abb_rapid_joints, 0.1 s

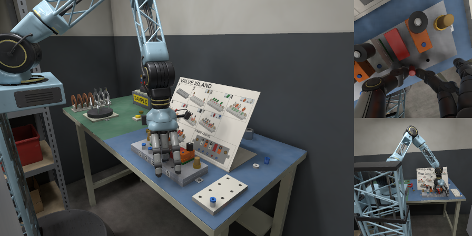R joints 16 48 -42 121 62 32 9, 406 -435 59, 0 -5 -100, -38 -92 5, 11, tips 0 -20 176, 30 96 175, 0 14 177, -30 97 175. Torso joints 594. Base. Camera 64 -1007 443, 54 77 -35, 82 -57 0
MoveAbsJ [16.1,48.4,-41.9,121.2,61.7,31.8,9.2], vmax, fine, tool0;
g_MoveTo 11.1;
Set_thumb [0.0,-20.4,175.6];
Set_index [30.3,96.5,175.2];
Set_middle [0.0,13.9,177.4];
Set_ring [-30.3,96.7,175.3];
Set_torso [593.6];
Set_base [0.0,0.0,0.0];

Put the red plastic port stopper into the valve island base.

MoveAbsJ [16.5,48.7,-41.4,121.2,62.2,31.4,8.7], vmax, fine, tool0;
g_MoveTo 0.0;
Set_thumb [0.0,-16.5,174.0];
Set_index [30.3,96.6,175.1];
Set_middle [0.0,6.7,174.4];
Set_ring [-30.3,96.6,175.2];
